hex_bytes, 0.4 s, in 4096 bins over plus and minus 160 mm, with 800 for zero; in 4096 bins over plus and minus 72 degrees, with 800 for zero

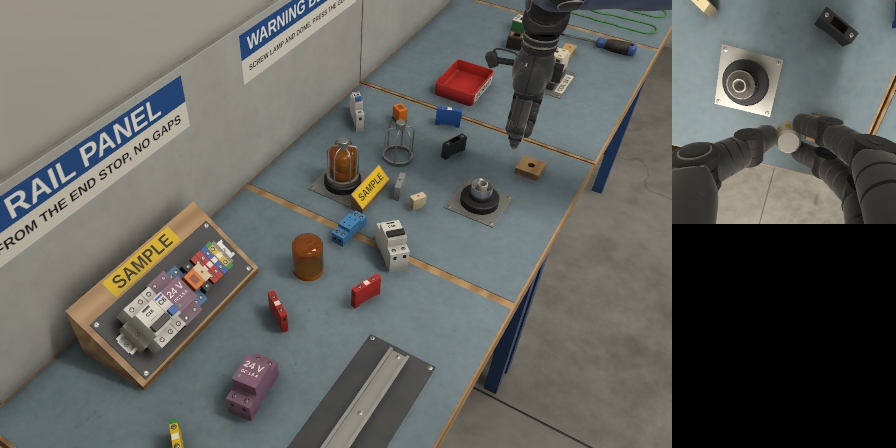R 350 762 1025, -1 100 -1, 38 1 93, 13, tips 0 -17 176, 15 18 178, -15 18 177. Base. Camera 903, 0 70 71, 100 0 0

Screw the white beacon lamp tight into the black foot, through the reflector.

99351E90980480771BFFF8008117FD8007E97F58007F0800800800800
